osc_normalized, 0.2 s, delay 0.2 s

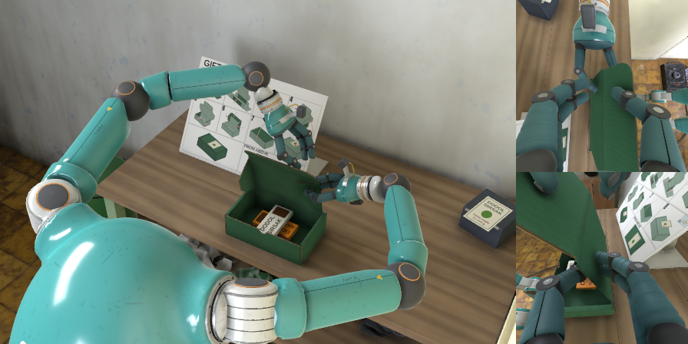R 603 -96 917, 0 91 -41, 100 0 -1, 3, tips 0 -19 144, 12 -2 143, -12 3 145. L 587 -70 1010, -3 -58 -81, -100 3 2, 32, tips 0 22 144, 12 -27 147, -12 -26 147. Base. Camera -531 -625 2032, 65 39 -65, 52 -86 0

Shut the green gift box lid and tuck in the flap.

[-0.001, -0.001, 0.002, 0.000, 0.000, 0.000, 1.00, 0.000, 0.000, 0.000, 0.000, 0.000, 0.000, 0.000, 0.000, 0.000, -0.015, 0.002, -0.121, -0.003, 0.070, -0.008, 0.33, 0.000, 0.014, 0.000, 0.000, 0.000, 0.000, 0.000, 0.000, 0.000, 0.000, 0.000, 0.000]
